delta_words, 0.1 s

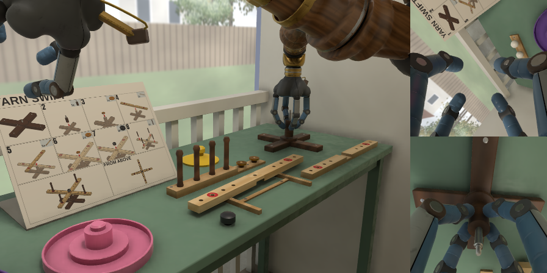R 314 303 1335, -1 100 0, 10 0 -99, 26, tips 0 -22 178, 23 -1 178, 0 23 179, -23 -1 179. L -261 25 517, -64 58 50, 54 81 -24, 70, tips 0 45 179, 45 0 179, 0 -45 179, -45 0 179. Base. Camera 382, 0 25 97, 100 0 0

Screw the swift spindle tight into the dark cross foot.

R up 1 near 1 cw 1 close 15t500511494i483503491m499483491r518500491 L right 0 open 1t500500501i500500500m500500500r500500500 B500500500
